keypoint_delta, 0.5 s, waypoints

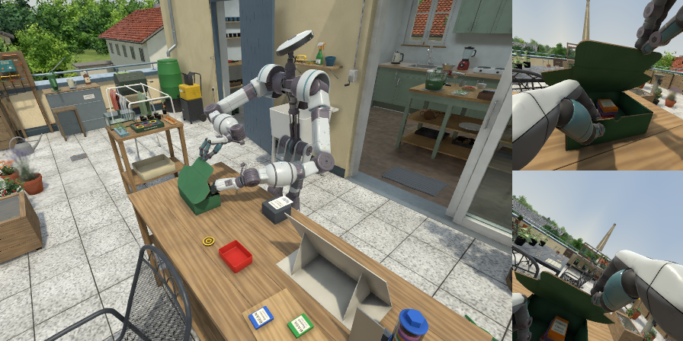R -308 682 1378, -55 76 -34, -65 -65 -40, 0, tips 20 50 153, 30 63 155, 6 62 154. L -260 865 1308, -55 72 43, 79 27 55, 0, tips 23 -47 152, 26 -65 154, 9 -56 79. Base. Camera 934, -1 49 87, 100 2 0

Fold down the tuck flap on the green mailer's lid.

R474483485516513505494491489t501489500i500514500m500515501 L500500499500500501500500501t500487495i502514494m500501501 B500500500
